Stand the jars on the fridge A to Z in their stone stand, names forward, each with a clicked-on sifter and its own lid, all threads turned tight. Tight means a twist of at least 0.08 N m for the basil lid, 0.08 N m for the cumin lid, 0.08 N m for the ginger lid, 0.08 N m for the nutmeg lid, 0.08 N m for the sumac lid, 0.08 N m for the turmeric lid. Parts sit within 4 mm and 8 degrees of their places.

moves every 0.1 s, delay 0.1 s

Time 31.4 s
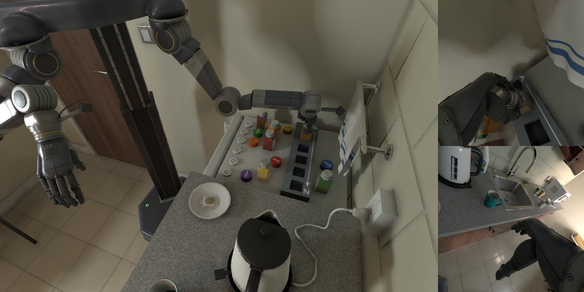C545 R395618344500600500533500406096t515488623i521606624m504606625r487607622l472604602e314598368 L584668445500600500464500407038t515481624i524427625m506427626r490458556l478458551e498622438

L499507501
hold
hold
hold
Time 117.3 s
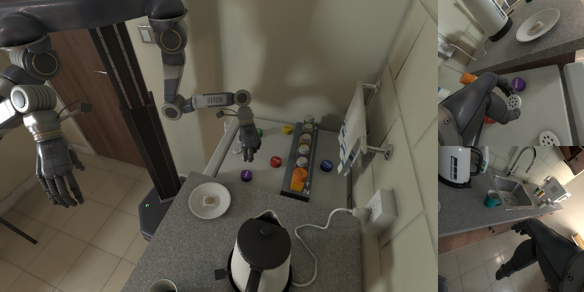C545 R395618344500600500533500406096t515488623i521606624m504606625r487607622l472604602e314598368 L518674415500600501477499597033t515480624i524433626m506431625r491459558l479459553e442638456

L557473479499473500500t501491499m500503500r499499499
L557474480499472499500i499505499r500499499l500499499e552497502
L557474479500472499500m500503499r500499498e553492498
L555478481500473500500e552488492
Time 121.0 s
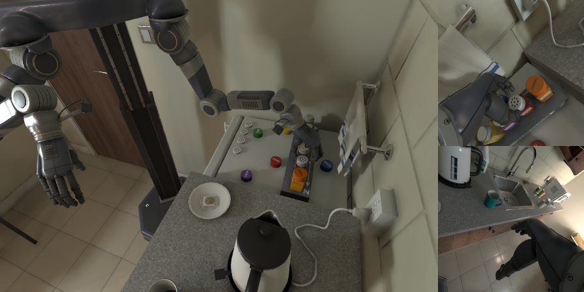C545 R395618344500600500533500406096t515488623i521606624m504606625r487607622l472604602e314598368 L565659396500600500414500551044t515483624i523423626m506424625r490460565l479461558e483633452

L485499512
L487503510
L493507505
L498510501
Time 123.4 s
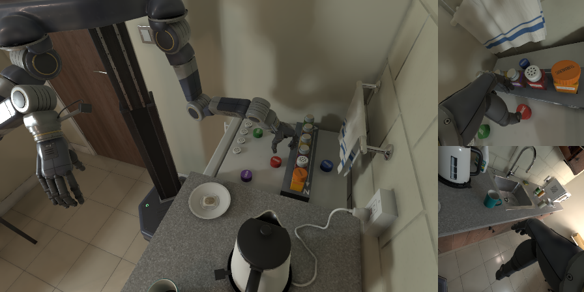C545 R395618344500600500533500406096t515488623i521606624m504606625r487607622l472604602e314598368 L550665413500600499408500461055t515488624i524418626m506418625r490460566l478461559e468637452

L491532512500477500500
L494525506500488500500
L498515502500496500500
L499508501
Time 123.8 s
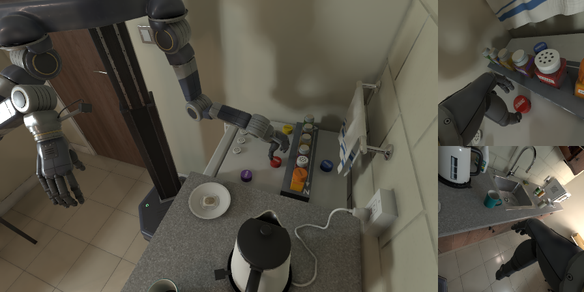C545 R395618344500600500533500406096t515488623i521606624m504606625r487607622l472604602e314598368 L547677417500600500422500437055t515488624i524418626m506418625r490460566l478461559e467637452

hold
hold
hold
L500510501
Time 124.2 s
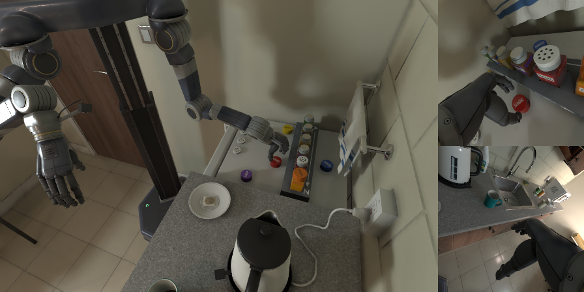C545 R395618344500600500533500406096t515488623i521606624m504606625r487607622l472604602e314598368 L547679417500600500422500437055t515488624i524418626m506418625r490460566l478461559e467638452

L500520501t500496500i500504500m500504500
L500521501i500505500m500505500
L500516500t500496500i500505500m500505500
L499509500t500496500i500506500m500505500
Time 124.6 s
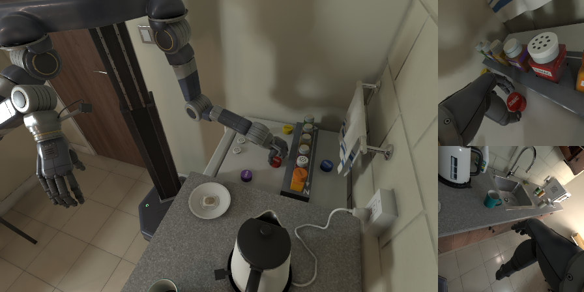C545 R395618344500600500533500406096t515488623i521606624m504606625r487607622l472604602e314598368 L547686417500600500422500437047t515485624i524422626m506422625r490460566l478461559e466638452

L499503501t500496500i500506500m500505500
Lt500496500i500507500m500505500
Lt500497499i499503499m500501499
Lt501489498i499505498m500503498r500500498l501499499
Lt501481497i499507498m500506498r500500497l501499497
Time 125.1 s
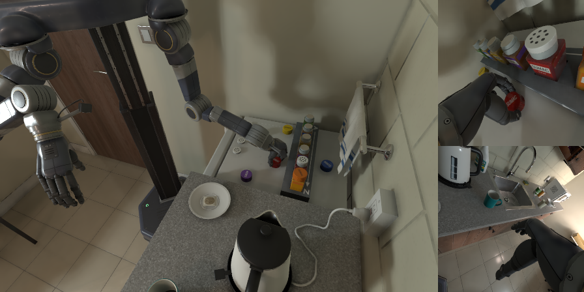C545 R395618344500600500533500406096t515488623i521606624m504606625r487607622l472604602e314598368 L547687417500600500422500437042t515484624i524427626m506426625r490460566l478461559e466638452

L500498501t502480496i499509498m500508498r500500497
L500486500i499510498m500509498r500500497l501500498
L501471499i499511498r500500497l500500498
L505454496500499500500r500500497l500500498
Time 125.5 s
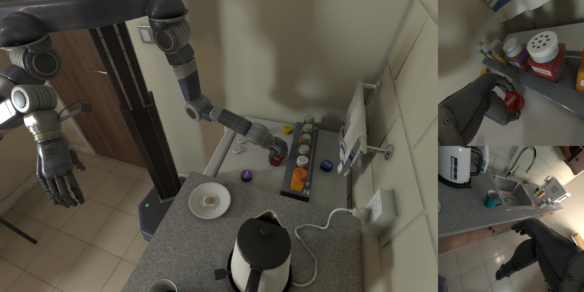C545 R395618344500600500533500406096t515488623i521606624m504606625r487607622l472604602e314598368 L547684416500600500422500437039t515481624i524427625m506426625r490460562l479460556e466638452

L510444491500497500500r500500497l500500498
L519444481500495501500
L527451471500493501500r500499497l500499498
L532464465500491500500e551472466
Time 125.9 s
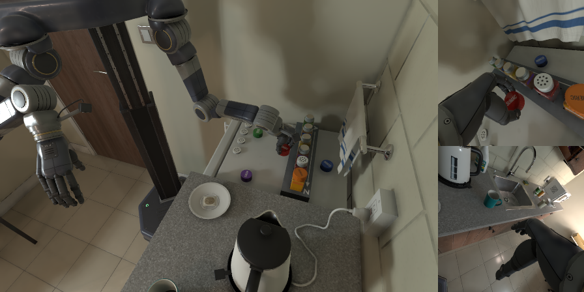C545 R395618344500600500533500406096t515488623i521606624m504606625r487607622l472604602e314598368 L553661410500600500426500433039t515481624i524427625m506427625r490460559l479460553e477635446

L533477465500491500500
L525493475500494500500r499499499l500499499
L513505486499497500500
L504508495499498499500
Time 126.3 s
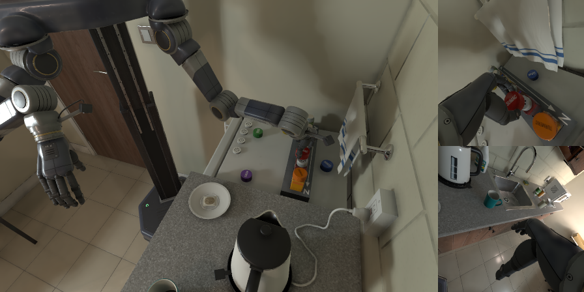C545 R395618343500600500533500406096t515488623i521606624m504606625r487607622l472604602e314598368 L566654397499600500434500425039t515481624i524427625m506427625r490458557l478459552e494623432

L501504500r500499499
L500502501500500500500
L499501501
hold
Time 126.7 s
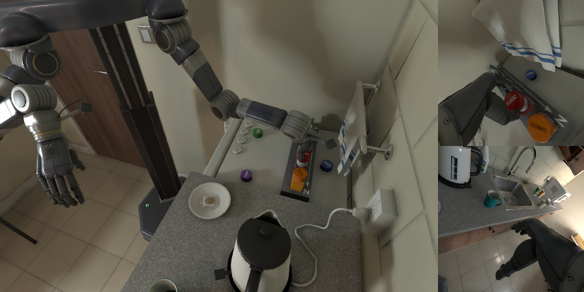C545 R395618344500600500533500406096t515488623i521606624m504606625r487607622l472604602e314598368 L566656396500600500435500424039t515481624i524427625m506427625r490458556l478459551e495622431

hold
L501500503495500504500
L503501505490500508500
L503502505490500507500
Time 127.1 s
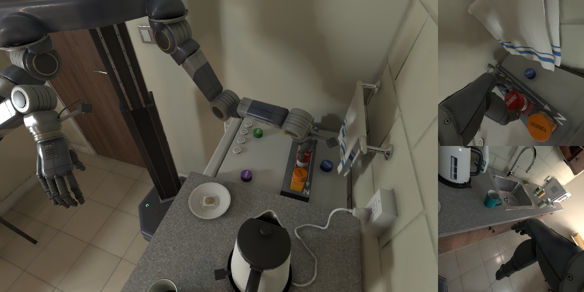C545 R395618344500600500533500406096t515488623i521606624m504606625r487607622l472604602e314598368 L567656396495600495435493424039t515481624i524427625m506427625r490458556l478459551e495622431

L501503503494500505500
L498503500
L497502498500500500500
L497504498502500497500
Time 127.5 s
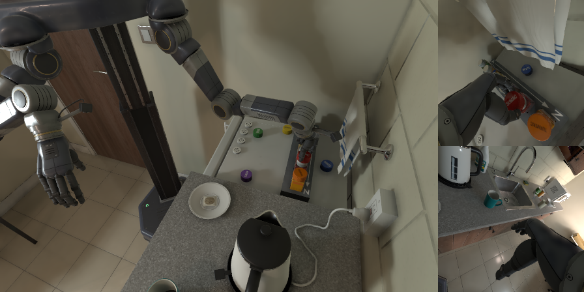C545 R395618344500600500533500406096t515488623i521606624m504606625r487607622l472604602e314598368 L567658396489599488436484425039t515481624i524427625m506427625r490458556l478459551e496621432

L497505498505500495500
L497507499508500493500
L498507499509500492500
L498507500506500495500
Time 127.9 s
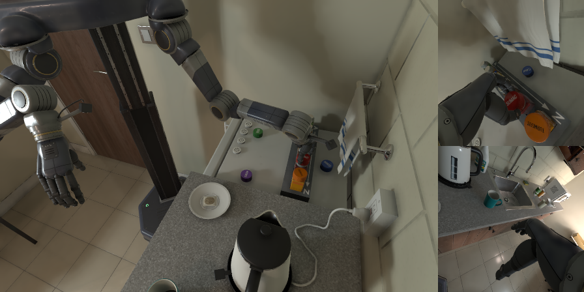C545 R395618344500600500533500406096t515488623i521606624m504606625r487607622l472604602e314598368 L566661396497600496435495424039t515481624i524427625m506427625r490458556l478459551e495622432

L499505500
hold
hold
hold
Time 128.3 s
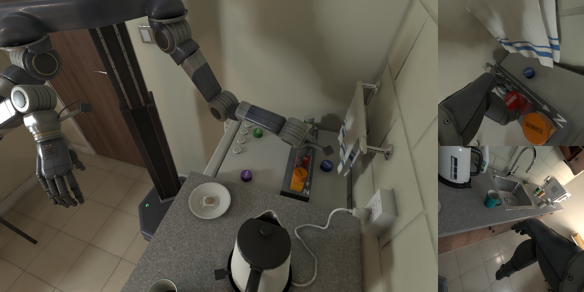C545 R395618344500600500533500406096t515488623i521606624m504606625r487607622l472604602e314598368 L566662396501600500435500424039t515481624i524427625m506427625r490458556l478459551e494623431

hold
L499502501500521501500
L499502502500543501500
L498502503500551500500
L499502502499552500500e480517535
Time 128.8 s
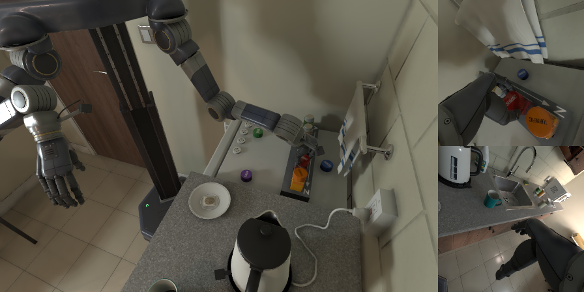C545 R395618343500600500533500406096t515488623i521606624m504606625r487607622l472604602e314598368 L566662396500600500415500447039t515482624i524428625m506427625r490458556l478459551e490627438

L499502501500552500500
L499502501500551500500
L499502502500551500500
L499502502500552500500
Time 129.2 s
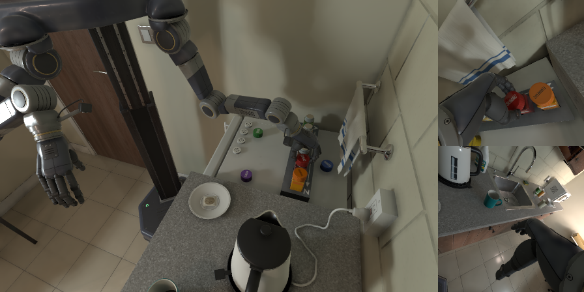C545 R395618344500600500533500406096t515488623i521606624m504606625r487607622l472604602e314598368 L566662396500600500402500521039t516482624i524428625m506427625r490458556l478459551e483633450

L499502502500552500500
L499502502499552500500t500486498i499508499m500506499
L499502502499552500500t500495500i499503500m500502500
L500502502500549500500t500501500i500499500m500499500e537477506
